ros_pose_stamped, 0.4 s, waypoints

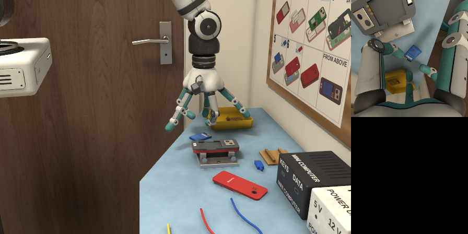R 558 -13 56, 0 0 -100, -15 99 0, 48, tips 0 -32 133, 110 -36 132, 19 26 133, -19 26 133, -113 -36 129. Camera 301 -857 400, 20 91 -35, 98 -21 -1
pose: {position: {x: 0.5579, y: -0.0131, z: 0.0560}, orientation: {x: -0.077, y: 0.997, z: 0.001, w: 0.002}}
gripper: {position: 0.0479}
thumb: {thumb_x: 0.0000, thumb_y: -0.0318, thumb_z: 0.1329}
index: {index_x: 0.1100, index_y: -0.0357, index_z: 0.1318}
middle: {middle_x: 0.0189, middle_y: 0.0260, middle_z: 0.1328}
ring: {ring_x: -0.0191, ring_y: 0.0256, ring_z: 0.1328}
little: {little_x: -0.1127, little_y: -0.0365, little_z: 0.1291}

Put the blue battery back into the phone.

pose: {position: {x: 0.5542, y: 0.0003, z: 0.0354}, orientation: {x: -0.189, y: 0.982, z: -0.001, w: 0.000}}
gripper: {position: 0.0481}
thumb: {thumb_x: 0.0000, thumb_y: -0.0316, thumb_z: 0.1332}
index: {index_x: 0.1134, index_y: -0.0370, index_z: 0.1276}
middle: {middle_x: 0.0191, middle_y: 0.0262, middle_z: 0.1330}
ring: {ring_x: -0.0193, ring_y: 0.0258, ring_z: 0.1330}
little: {little_x: -0.1127, little_y: -0.0368, little_z: 0.1297}
